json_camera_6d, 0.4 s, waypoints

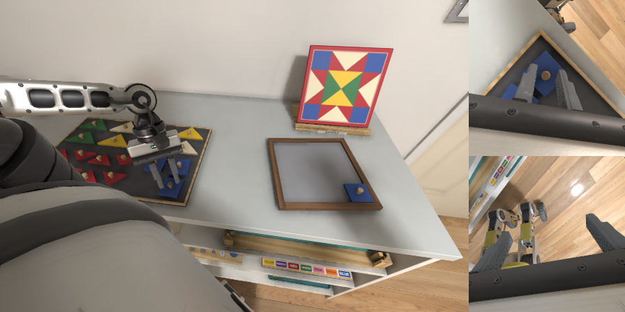R 378 194 86, 0 68 74, 78 46 -43, 110. L -170 63 497, 14 88 45, -92 29 -27, 29. Base. Head 39 47. Camera 1254, 0 -68 -74
{"right": {"position": [0.378, 0.194, 0.086], "rotation": [0.631, -0.572, 0.525, 0.776, 0.464, -0.427], "gripper": 0.110}, "left": {"position": [-0.170, 0.063, 0.497], "rotation": [0.370, 0.376, -0.850, -0.918, 0.289, -0.271], "gripper": 0.029}, "base": [0.000, 0.000, 0.000], "head": [0.681, 0.828]}

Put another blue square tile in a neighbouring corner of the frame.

{"right": {"position": [0.377, 0.194, 0.086], "rotation": [0.631, -0.571, 0.525, 0.776, 0.465, -0.427], "gripper": 0.110}, "left": {"position": [-0.170, 0.070, 0.505], "rotation": [0.369, 0.378, -0.849, -0.918, 0.290, -0.271], "gripper": 0.029}, "base": [0.000, 0.000, 0.000], "head": [0.680, 0.828]}
